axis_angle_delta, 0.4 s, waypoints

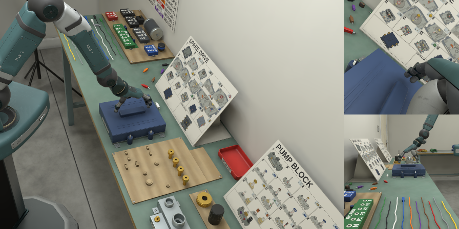R 391 380 83, -3 6 -100, 74 67 2, 96, tips 16 -21 118, 22 115 119, 4 115 120. Base. Camera 782 -706 1109, -15 73 -67, 94 30 12

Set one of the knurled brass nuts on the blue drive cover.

position: 0.0 0.0 1.4; rotation: 0.00 -0.68 -0.74 0.7; thumb: 0.0 0.0 0.0; index: 0.0 0.0 0.0; middle: 0.0 0.0 0.0
base: 0.0 0.0 0.0
